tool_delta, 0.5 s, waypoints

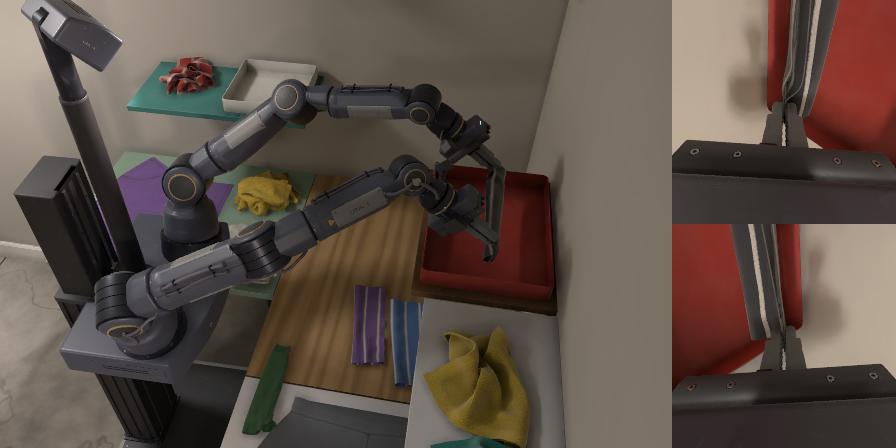R 292 910 889, 76 64 -12, 63 -77 -14, 4. L 342 909 1116, 75 64 -17, -62 77 14, 4. Base. Camera 2154, -1 70 72, 100 2 0

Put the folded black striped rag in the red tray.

R496504554491506499502 L501496554509500500501 B500500500
